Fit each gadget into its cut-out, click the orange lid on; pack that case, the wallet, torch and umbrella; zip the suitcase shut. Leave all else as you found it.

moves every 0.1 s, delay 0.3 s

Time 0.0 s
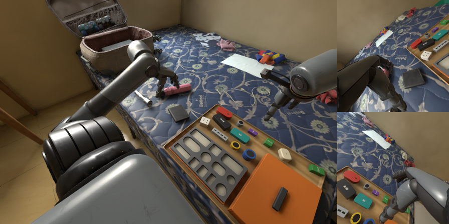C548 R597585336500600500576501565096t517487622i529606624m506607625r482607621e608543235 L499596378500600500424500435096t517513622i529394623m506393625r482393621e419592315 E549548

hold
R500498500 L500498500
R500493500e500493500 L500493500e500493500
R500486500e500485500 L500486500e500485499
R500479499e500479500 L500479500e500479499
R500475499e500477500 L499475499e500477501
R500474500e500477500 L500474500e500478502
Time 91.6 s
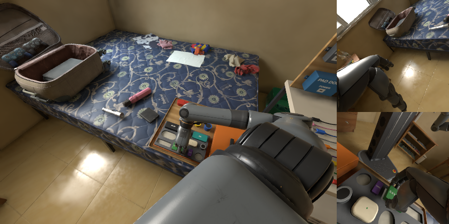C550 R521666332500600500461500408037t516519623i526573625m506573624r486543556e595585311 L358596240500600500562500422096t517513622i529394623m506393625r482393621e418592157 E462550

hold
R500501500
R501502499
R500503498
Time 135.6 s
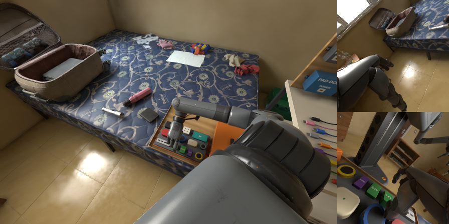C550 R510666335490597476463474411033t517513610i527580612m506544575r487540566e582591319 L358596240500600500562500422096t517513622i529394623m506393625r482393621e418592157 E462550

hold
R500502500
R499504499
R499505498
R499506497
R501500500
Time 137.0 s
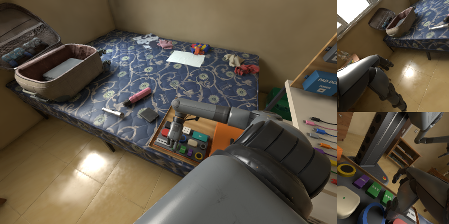C550 R510667335490597476463474411033t517513610i527580612m506544575r487540566e582592319 L358596240500600500562500422096t517513622i529394623m506393625r482393621e418592157 E462550

R500456500
R501453499
R501461500
R500474500
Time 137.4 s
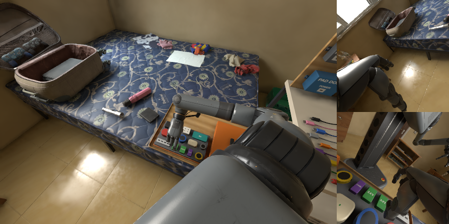C550 R510654335490597477463474411033t518513610i527580612m506544575r487540566e586586320 L358596240500600500562500422096t517513622i529394623m506393625r482393621e418592157 E462550

R500487500
hold
hold
hold
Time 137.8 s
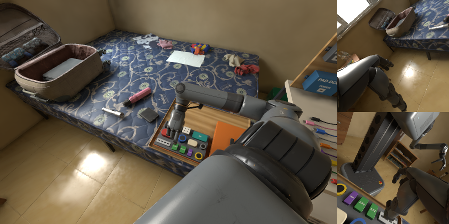C550 R510642334490597477463474411033t518513610i527580612m506544575r487540566e589581320 L358596240500600500562500422096t517513622i529394623m506393625r482393621e418592157 E462550

R501501500501500500500
R505503501503498500500e502493502
R511507502506494500500e504486504
R518511503509490500500e507480504
R526513503511486499500e509474504
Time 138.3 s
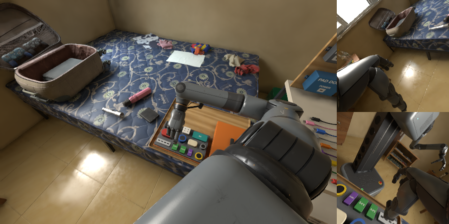C550 R511642335490597478464476410033t518513610i527580612m506544575r487540566e590580320 L358596240500600500562500422096t517513622i529394623m506393625r482393621e418592157 E462550

R535514504512482499500e509469504
R542514505513478499500e509461504
R549512506513475499500e508454503
R554509505511472498500e505451502
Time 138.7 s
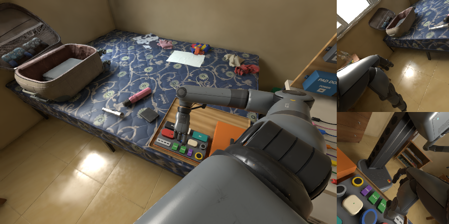C550 R522648337494599492484491402033t518513610i527580612m506544575r487540566e593569322 L358596240500600500562500422096t517513622i529394623m506393625r482393621e418592157 E462550

R558505504509470497500e503449499
R560499502506469497500e499450497
R560494500503469497500e496450495
R557489498500471497500
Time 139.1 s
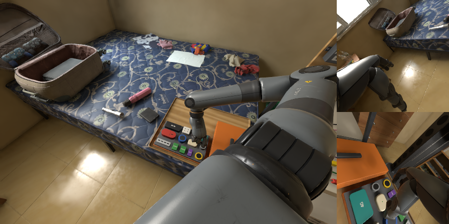C550 R545653339496600507525508404033t518513610i527580612m506544575r487540566e596548323 L358596240500600500562500422096t517513622i529394623m506393625r482393621e418592157 E462550

R552486496498474496500
R546485495497476496500
R539484495496480497500e490469492
R531486494496485497500
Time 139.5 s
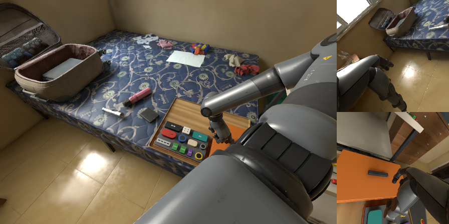C550 R570649339497600507564508424033t518513610i527580612m506544575r487540566e592527321 L358596240500600500562500422096t517513622i529394623m506393625r482393621e418592157 E462550

R522489495497489498500
R514493497498493498500
R506496499499497499500
hold
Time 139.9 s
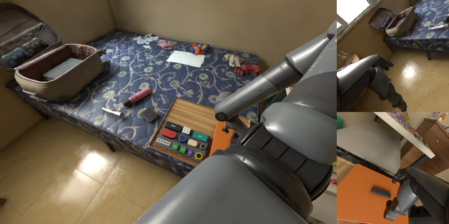C550 R583643336499600502580502440033t518513610i527580612m506544575r487540566e589517318 L358596240500600500562500422096t517513622i529394623m506393625r482393621e418592157 E462550

hold
R500513500t500501499i500499499
R500525500t500505497i500495497
R500527500
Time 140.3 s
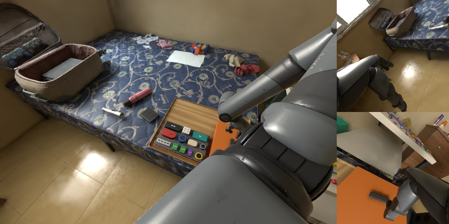C550 R586642336500600500583500444033t518513610i527580612m506544575r487540566e588514317 L358596240500600500562500422096t517513622i529394623m506393625r482393621e418592157 E462550

R500522501500500499500t500504498i500496498
R499513500t500505500i500495500
Rt500502500i500498500m500500499
Rt500505499i500495499m500500498r500500498
